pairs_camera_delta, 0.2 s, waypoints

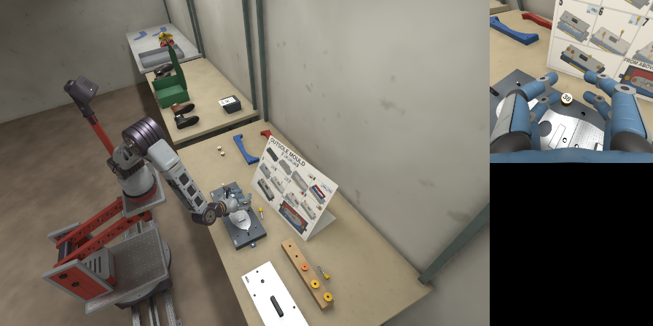R -4 161 1192, 63 -19 75, 77 25 -59, 38, tips 18 -27 146, 18 27 146, -18 27 147, -18 -28 147. Base. Camera 1035, -11 -71 -69

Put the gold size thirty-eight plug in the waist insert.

position x=+0 y=+1 z=+0 rotation rx=-8.9 ry=-14.5 rz=-18.3 thumb thumb_x=+0 thumb_y=+0 thumb_z=+0 index index_x=+0 index_y=+0 index_z=+0 middle middle_x=+0 middle_y=+0 middle_z=+0 ring ring_x=+0 ring_y=+0 ring_z=+0 | base forward=+0 left=+0 turn_left=+0.0
